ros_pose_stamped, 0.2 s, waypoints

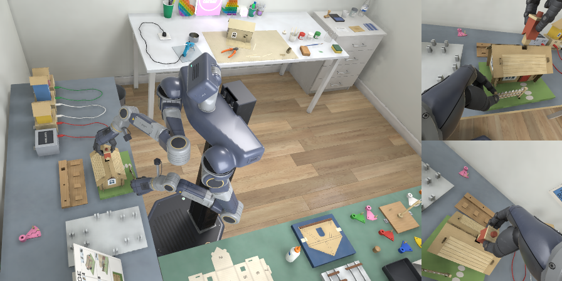R 388 -204 944, -1 0 -100, 99 -13 -1, 24, tips 15 26 124, 24 64 126, 7 66 125, -10 41 59, -22 40 54. L 291 -86 815, -3 -70 -72, -100 1 3, 0, tips 16 -38 124, 17 -55 125, 6 -45 66, -10 -41 59, -22 -40 53. Base. Camera 587 752 2147, -43 -52 -74, -86 47 17
right_pose: {position: {x: 0.3883, y: -0.2042, z: 0.9442}, orientation: {x: -0.751, y: -0.660, z: 0.002, w: 0.004}}
right_gripper: {position: 0.0245}
right_thumb: {thumb_x: 0.0151, thumb_y: 0.0256, thumb_z: 0.1243}
right_index: {index_x: 0.0241, index_y: 0.0644, index_z: 0.1255}
right_middle: {middle_x: 0.0066, middle_y: 0.0658, middle_z: 0.1253}
right_ring: {ring_x: -0.0098, ring_y: 0.0415, ring_z: 0.0587}
right_little: {little_x: -0.0216, little_y: 0.0404, little_z: 0.0539}
left_pose: {position: {x: 0.2914, y: -0.0858, z: 0.8147}, orientation: {x: 0.656, y: -0.654, z: 0.255, w: 0.277}}
left_gripper: {position: 0.0000}
left_thumb: {thumb_x: 0.0164, thumb_y: -0.0380, thumb_z: 0.1245}
left_index: {index_x: 0.0167, index_y: -0.0550, index_z: 0.1255}
left_middle: {middle_x: 0.0063, middle_y: -0.0445, middle_z: 0.0664}
left_ring: {ring_x: -0.0098, ring_y: -0.0412, ring_z: 0.0591}
left_little: {little_x: -0.0217, little_y: -0.0405, little_z: 0.0534}
base: {forward: 0.0000, left: 0.0000, turn_left: 0.000}

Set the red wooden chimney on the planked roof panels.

right_pose: {position: {x: 0.3888, y: -0.2042, z: 0.9406}, orientation: {x: -0.750, y: -0.661, z: 0.001, w: 0.005}}
right_gripper: {position: 0.0096}
right_thumb: {thumb_x: 0.0160, thumb_y: 0.0327, thumb_z: 0.1229}
right_index: {index_x: 0.0233, index_y: 0.0596, index_z: 0.1244}
right_middle: {middle_x: 0.0057, middle_y: 0.0642, middle_z: 0.1247}
right_ring: {ring_x: -0.0099, ring_y: 0.0416, ring_z: 0.0584}
right_little: {little_x: -0.0212, little_y: 0.0404, little_z: 0.0540}
left_pose: {position: {x: 0.2915, y: -0.0860, z: 0.8143}, orientation: {x: 0.657, y: -0.653, z: 0.254, w: 0.278}}
left_thumb: {thumb_x: 0.0164, thumb_y: -0.0440, thumb_z: 0.1225}
left_index: {index_x: 0.0175, index_y: -0.0493, index_z: 0.1235}
left_middle: {middle_x: 0.0063, middle_y: -0.0446, middle_z: 0.0664}
left_ring: {ring_x: -0.0099, ring_y: -0.0413, ring_z: 0.0590}
left_little: {little_x: -0.0215, little_y: -0.0405, little_z: 0.0533}
